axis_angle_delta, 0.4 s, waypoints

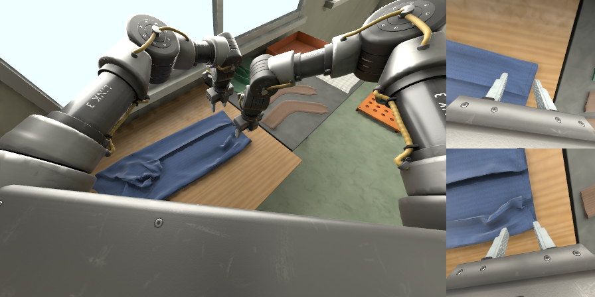R 510 -43 87, 9 8 -99, 65 -76 0, 52. L 653 81 86, 11 10 -99, 65 -76 -1, 54. Base. Head 6 60. Camera 116 5 618, 49 5 -87, 10 -99 0

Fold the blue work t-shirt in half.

right position: 0.1 -0.4 -6.9; rotation: -0.29 -0.05 0.96 0.5
left position: 0.8 -1.0 -6.9; rotation: -0.81 0.52 0.26 1.8
base: 0.0 0.0 0.1
head: -0.1 0.0
